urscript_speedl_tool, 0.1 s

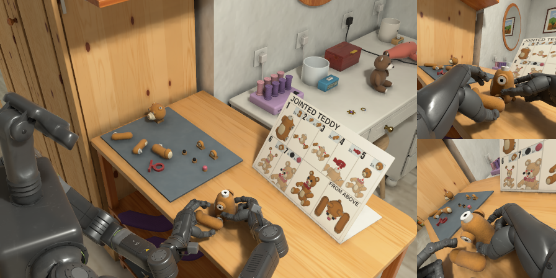R 57 983 936, -79 42 44, 47 -4 88, 27, tips 17 21 124, 14 80 126, 6 45 62, -10 43 56, -22 42 51. L -7 983 895, 69 48 54, 24 55 -80, 65, tips 15 -7 125, 24 -87 125, 6 -87 125, -10 -40 66, -22 -39 59. Base. Camera 1028, 0 61 80, 100 1 0

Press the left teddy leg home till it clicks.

speedl(in_tool([0.000, 0.000, 0.000, 0.00, 0.00, 0.00]), a=5) # right
rq_move(224) # right
set_thumb([0.000, 0.009, -0.006]) # right
set_index([0.000, 0.000, 0.000]) # right
set_middle([0.000, 0.000, 0.000]) # right
set_ring([0.000, 0.000, 0.000]) # right
set_little([0.000, 0.000, 0.000]) # right
speedl(in_tool([0.002, -0.002, -0.045, 0.00, 0.00, 0.00]), a=5) # left
rq_move(81) # left
set_thumb([0.000, 0.000, 0.000]) # left
set_index([0.000, 0.000, 0.000]) # left
set_middle([0.000, 0.000, 0.000]) # left
set_ring([0.000, 0.000, 0.000]) # left
set_little([0.000, 0.000, 0.000]) # left
set_base([0.000, 0.000, 0.00])
